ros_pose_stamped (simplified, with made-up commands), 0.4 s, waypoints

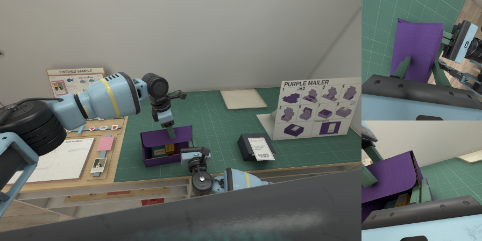R 466 -114 110, 100 -3 -8, -3 -100 -6, 2. L 477 -31 163, -14 -19 -97, -99 -7 16, 56. Base. Camera 106 -13 630, 66 -10 -74, -16 -99 0
right_pose: {position: {x: 0.4663, y: -0.1138, z: 0.1101}, orientation: {x: -0.733, y: 0.033, z: -0.680, w: 0.012}}
right_gripper: {position: 0.0022}
left_pose: {position: {x: 0.4770, y: -0.0308, z: 0.1630}, orientation: {x: 0.732, y: -0.671, z: 0.014, w: 0.119}}
left_gripper: {position: 0.0564}
base: {forward: 0.0000, left: 0.0000, turn_left: 0.000}

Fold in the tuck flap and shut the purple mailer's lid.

right_pose: {position: {x: 0.4664, y: -0.1130, z: 0.1122}, orientation: {x: -0.731, y: 0.033, z: -0.681, w: 0.016}}
right_gripper: {position: 0.0235}
left_pose: {position: {x: 0.4759, y: -0.0311, z: 0.1560}, orientation: {x: 0.720, y: -0.685, z: 0.014, w: 0.113}}
left_gripper: {position: 0.0495}
base: {forward: 0.0001, left: 0.0001, turn_left: 0.001}
